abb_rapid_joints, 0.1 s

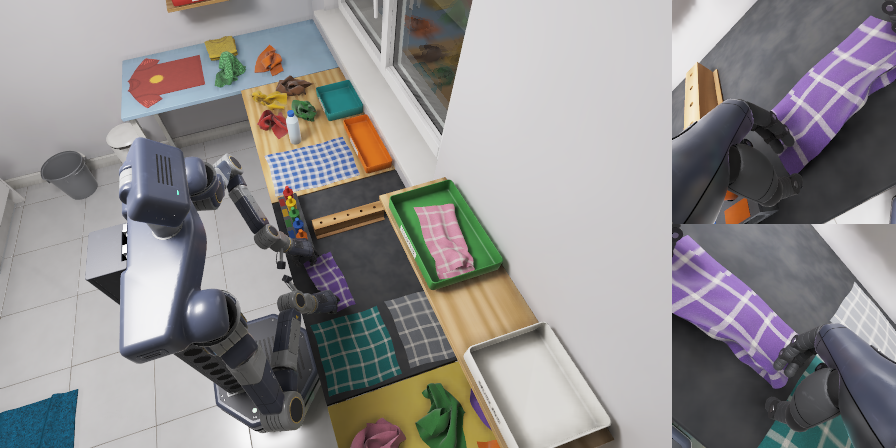R joints 63 35 -131 109 -5 -67 65, 340 -52 42, -4 0 -100, 97 23 -4, 31, tips 15 24 124, 24 70 126, 7 70 125, -10 40 66, -21 39 60. L joints 73 52 -144 116 -8 -64 84, 321 148 42, -4 0 -100, -100 5 4, 31, tips 14 -24 125, 24 -70 126, 6 -70 125, -10 -41 65, -21 -39 59. Torso joints 660. Base. Camera 293 -591 1338, 12 55 -82, 95 -30 -6
T_ROB_R: MoveAbsJ [63.5,34.7,-130.7,108.8,-5.4,-67.3,65.4], vmax, fine, tool0;
T_ROB_R: g_MoveTo 31.0;
T_ROB_R: Set_thumb [14.7,24.0,124.2];
T_ROB_R: Set_index [23.9,69.9,125.5];
T_ROB_R: Set_middle [6.6,70.1,125.1];
T_ROB_R: Set_ring [-10.0,40.4,65.9];
T_ROB_R: Set_little [-21.2,38.7,59.8];
T_ROB_L: MoveAbsJ [73.5,52.1,-144.2,115.9,-7.7,-63.9,84.3], vmax, fine, tool0;
T_ROB_L: g_MoveTo 31.2;
T_ROB_L: Set_thumb [14.4,-23.6,124.9];
T_ROB_L: Set_index [23.6,-69.8,125.8];
T_ROB_L: Set_middle [6.3,-69.6,125.1];
T_ROB_L: Set_ring [-9.8,-40.6,65.4];
T_ROB_L: Set_little [-21.3,-39.1,59.4];
Set_torso [660.3];
Set_base [0.0,0.0,0.0];

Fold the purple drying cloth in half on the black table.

T_ROB_R: MoveAbsJ [63.3,34.9,-129.9,109.9,-4.7,-68.3,64.7], vmax, fine, tool0;
T_ROB_R: Set_thumb [14.8,23.8,124.3];
T_ROB_R: Set_index [23.8,70.0,125.5];
T_ROB_R: Set_middle [6.6,70.1,125.0];
T_ROB_R: Set_ring [-10.0,40.5,65.4];
T_ROB_R: Set_little [-21.3,39.2,59.5];
T_ROB_L: MoveAbsJ [73.2,52.5,-143.3,117.2,-6.6,-64.9,83.6], vmax, fine, tool0;
T_ROB_L: g_MoveTo 31.1;
T_ROB_L: Set_thumb [14.7,-24.3,124.4];
T_ROB_L: Set_index [23.5,-69.2,125.3];
T_ROB_L: Set_middle [6.3,-69.7,125.3];
T_ROB_L: Set_ring [-9.9,-40.6,65.6];
T_ROB_L: Set_little [-20.9,-39.5,59.3];
